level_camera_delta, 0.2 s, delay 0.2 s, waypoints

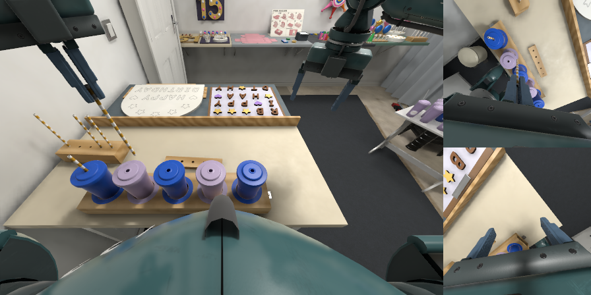R 249 211 362, -1 100 1, 86 1 -50, 94. L -215 120 231, 0 100 1, 70 -1 71, 6. Base. Head 0 48. Camera 1296, 0 74 67, 100 0 0

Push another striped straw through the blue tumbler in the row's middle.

R500501500499500500500 L580501465500500499502 B500500500 E501500
